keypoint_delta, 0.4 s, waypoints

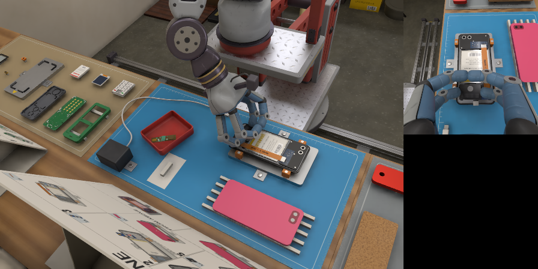R 50 564 471, 48 82 -30, -52 0 -86, 0, tips 18 -10 126, 18 3 124, -18 24 129, -18 -27 131. Camera 1404, -9 76 65, 99 12 0

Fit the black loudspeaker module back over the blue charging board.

R500500500503500505497500496t500498502i500502502m500488497r500514495
